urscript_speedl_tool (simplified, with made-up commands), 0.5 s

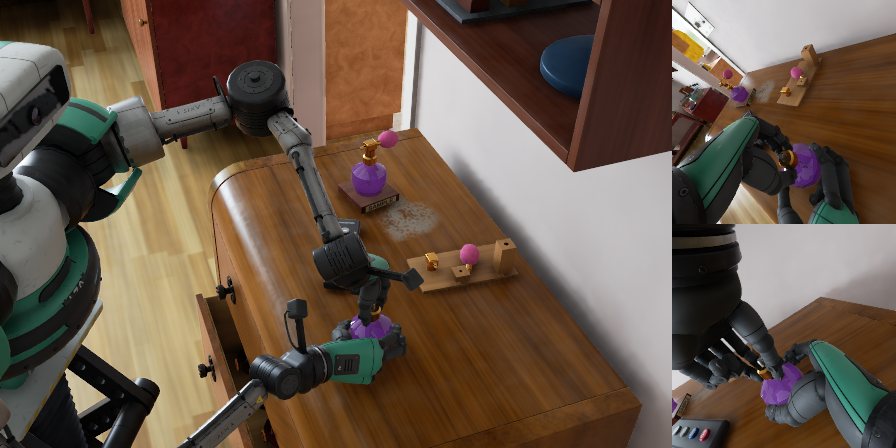R 60 978 940, 23 39 89, 97 -1 -24, 65, tips 15 7 124, 24 86 125, 6 88 125, -10 43 56, -22 42 51. L 59 941 948, 0 100 0, -35 0 -94, 21, tips 15 -25 124, 24 -62 125, 6 -59 125, -10 -40 65, -21 -39 59. Base. Camera 1020, 0 63 78, 100 0 0

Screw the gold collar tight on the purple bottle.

right: speedl(in_tool([0.000, 0.000, 0.000, 0.00, 0.00, 0.00]), a=5)
right: rq_move(122)
right: set_thumb([0.000, 0.000, 0.000])
right: set_index([0.000, 0.000, 0.000])
right: set_middle([0.000, 0.000, 0.000])
right: set_ring([0.000, 0.000, 0.000])
right: set_little([0.000, 0.000, 0.000])
left: speedl(in_tool([-0.001, 0.002, 0.002, 0.00, 0.00, 1.50]), a=5)
left: rq_move(245)
left: set_thumb([0.002, -0.022, -0.009])
left: set_index([-0.003, 0.013, -0.004])
left: set_middle([0.000, 0.012, -0.005])
left: set_ring([0.000, 0.000, -0.008])
left: set_little([0.002, -0.002, -0.006])
set_base([0.000, 0.000, 0.000])
